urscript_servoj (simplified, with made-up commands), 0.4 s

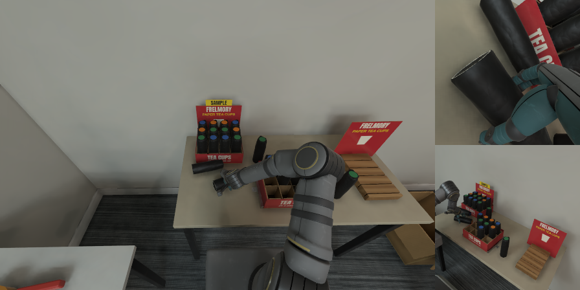R joints 27 56 43 116 43 -32 -84, 500 100 787, 6 -16 -99, 93 38 0, 65, tips 13 0 105, 17 78 106, 3 78 106. Torso joints 567. Base. Camera 21 157 1541, 70 -2 -71, -2 -100 0
servoj([0.4775, 0.9846, 0.7462, 2.0263, 0.7474, -0.5589, -1.4592])
rq_move(50)
set_thumb([0.013, 0.000, 0.105])
set_index([0.017, 0.078, 0.106])
set_middle([0.003, 0.078, 0.106])
set_torso([0.567])
set_base([0.000, 0.000, 0.0000])

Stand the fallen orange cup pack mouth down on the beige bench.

servoj([0.5224, 0.9821, 0.7418, 2.0167, 0.7251, -0.5004, -1.4613])
rq_move(52)
set_thumb([0.013, 0.001, 0.105])
set_base([0.000, 0.000, -0.0001])
